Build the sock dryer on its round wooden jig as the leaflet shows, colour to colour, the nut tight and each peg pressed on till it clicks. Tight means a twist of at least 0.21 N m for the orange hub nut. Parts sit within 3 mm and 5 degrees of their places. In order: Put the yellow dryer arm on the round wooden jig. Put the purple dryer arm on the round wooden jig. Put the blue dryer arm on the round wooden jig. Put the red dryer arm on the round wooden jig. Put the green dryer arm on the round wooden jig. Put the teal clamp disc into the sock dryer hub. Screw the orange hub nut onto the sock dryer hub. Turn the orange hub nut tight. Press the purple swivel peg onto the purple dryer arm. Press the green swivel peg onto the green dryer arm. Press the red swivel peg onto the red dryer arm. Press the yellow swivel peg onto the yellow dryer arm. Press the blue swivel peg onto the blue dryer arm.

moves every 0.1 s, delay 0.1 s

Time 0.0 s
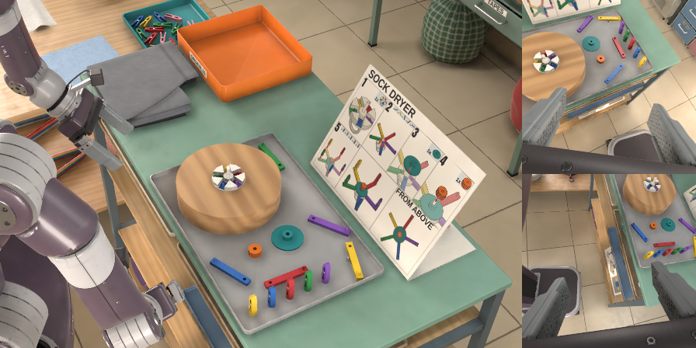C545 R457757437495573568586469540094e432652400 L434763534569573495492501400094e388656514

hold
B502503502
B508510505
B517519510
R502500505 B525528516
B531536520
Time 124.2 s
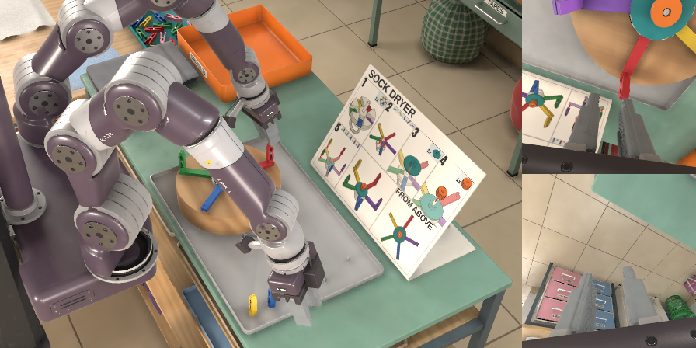C545 R523776447528596492537497593033e460672465 L507803584526596507437511577024e453691569

L493507436486474502500
L493509435487475503500
L492509435487476503500
L492509435487476503500
L493508435487476504500
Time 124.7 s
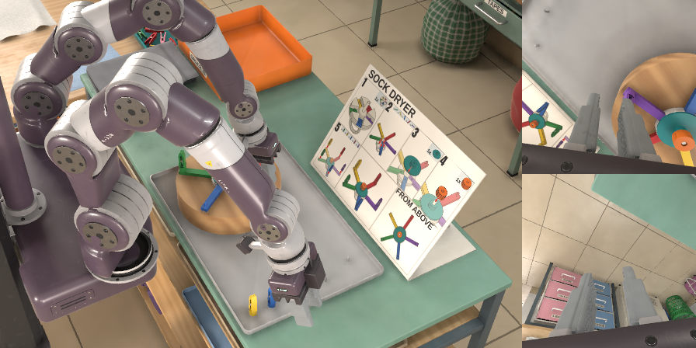C545 R523776447528596492537497593033e460672465 L504806549522598495409522535024e454691553

L493508436487476505500
L493508436488476505500
L493510437488476505500
L494512440488476506500
L494517446489478506500
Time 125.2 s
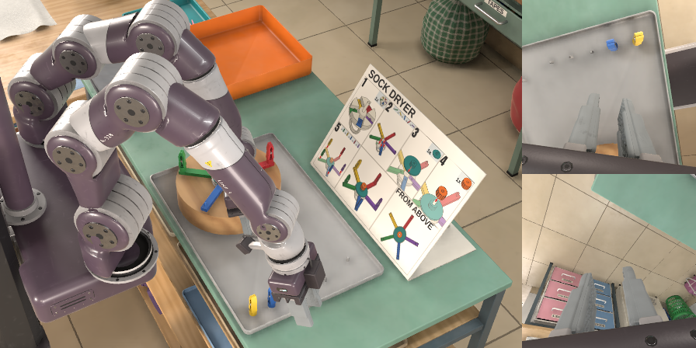C545 R523776447528596492537497593033e460672465 L500812514518597483402515485024e456696535

L495523454490480506500
L496525470492484505500
L497524484494489503500
L499515493
L500504498499499500500
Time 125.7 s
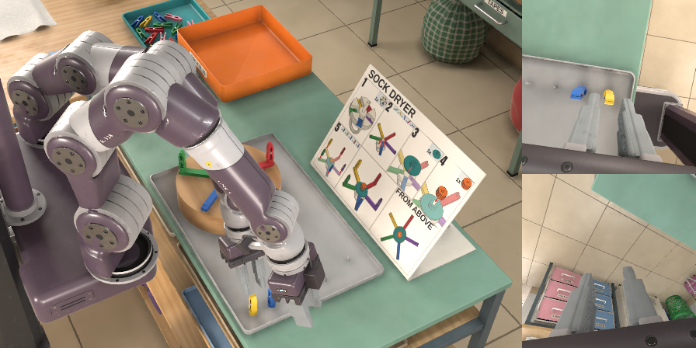C545 R523776447528596492537497593033e460672465 L498824494515595474412501452024e459709524

hold
hold
L499508500499500500500
L499515500
L498516500
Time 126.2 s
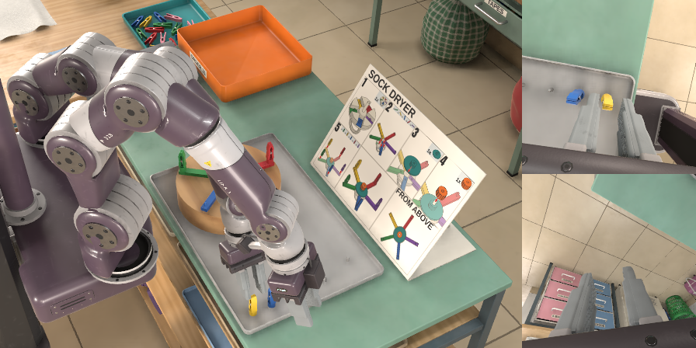C545 R523776447528596492537497593033e460672465 L498827493515595473413500452024e459712523

L499514500
L498513501
L499509501
L499505500
hold
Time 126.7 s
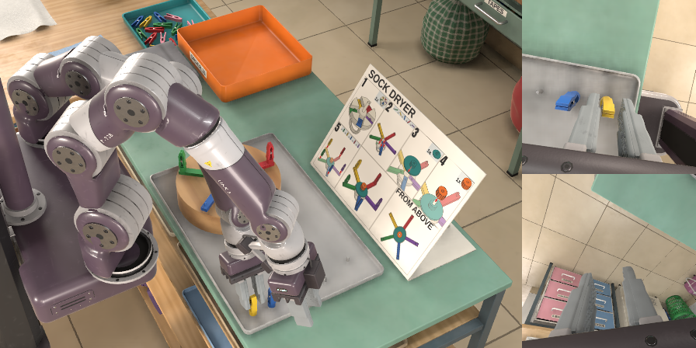C545 R523776447528596492537497593033e460672465 L498835493515595473412500452024e461719523

hold
hold
L499499501500500500476
hold
hold
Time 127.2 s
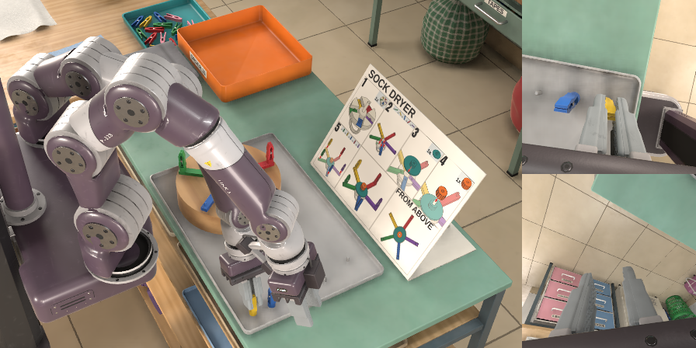C545 R523776447528596492537497593033e460672465 L498835493515595473412500452011e461719523

hold
hold
hold
L498490500
L498479501
L497470507500501500500
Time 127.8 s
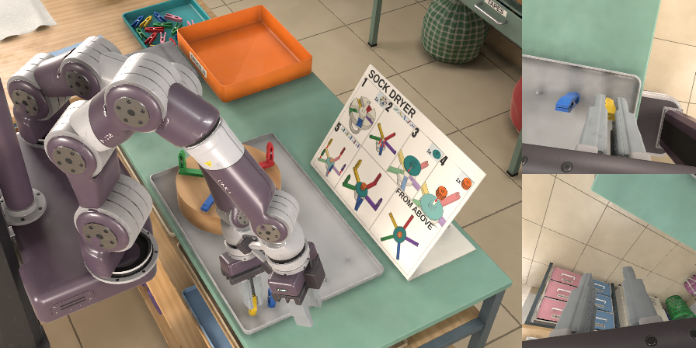C545 R523776447528596492537497593033e460672465 L498834493515595473412500452011e460718523

L496465515500503500500
L494466529500505500500
L491471543500505501500
L489480552501505501500
L489487557501505501500
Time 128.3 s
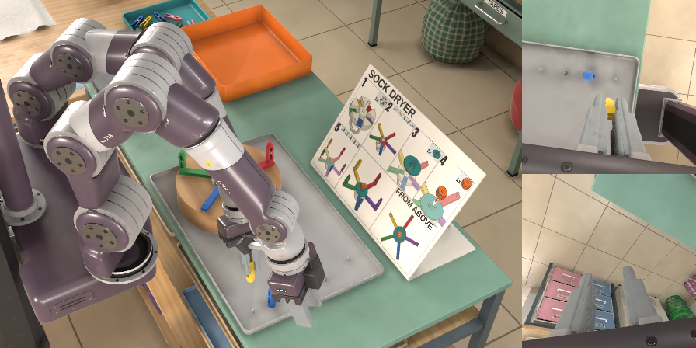C545 R523776447528596492537497593033e460672465 L496817505514595471410500457011e456702533

L488490559501505501500
L488491561501505501500
L488492560501505501500
L487492560501505501500
L488491560501504501500
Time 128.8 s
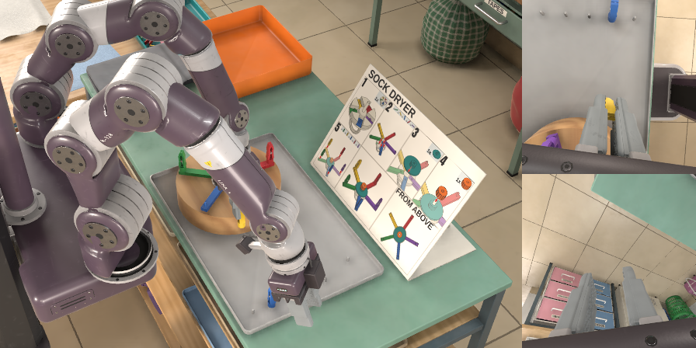C545 R523776447528596492537497593033e460672465 L491811537511595471406500466011e453694554

L488491560501504500500
L488492560501505500500
L488492560501505501500
L488491561501505501500
L489492560501505500500
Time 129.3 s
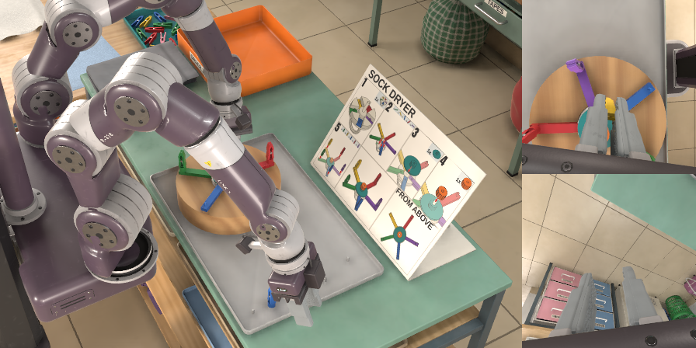C545 R523776447528596492537497593033e460672465 L485806569508595470403500474011e448692575

L489493558500504501500
L489495558501504501500
L489503554501505500500
L491511547501505500500
L494518532501503500500
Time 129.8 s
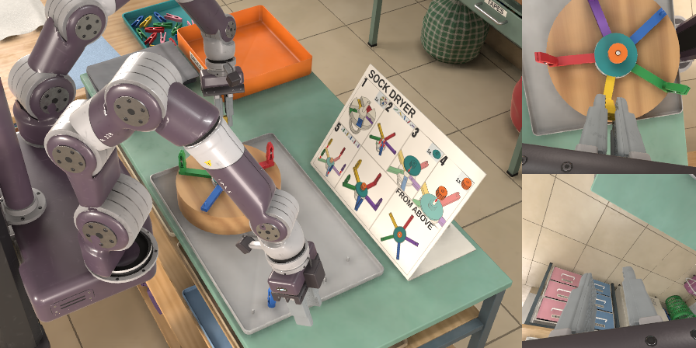C545 R523776447528596492537497593033e460672465 L480804601505595469402500482011e442695592

L496522517501502500500
L497515506
hold
hold
L499499500
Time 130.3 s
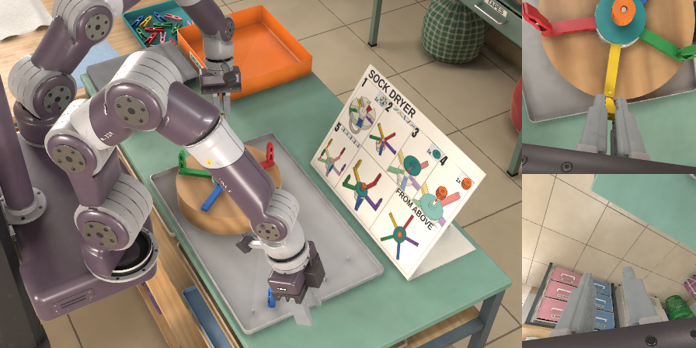C545 R523776447528596492537497593033e460672465 L478811610504595470401500486011e443703599

L500500499
L500503495
L499506490
L498506491
L499505494
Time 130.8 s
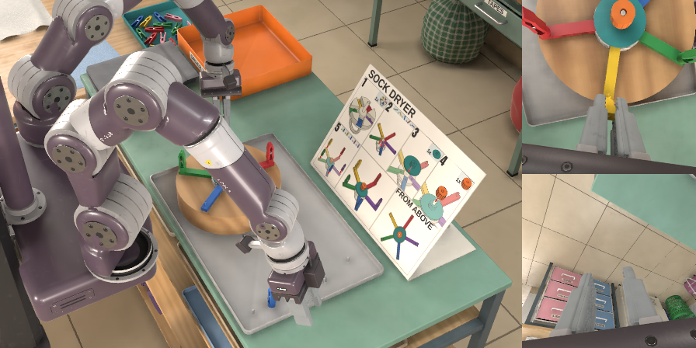C545 R523776447528596492537497593033e460672465 L478813608504595470401500486011e444703598

L499505497
L499505499
L499505500
L499506500
L499507500
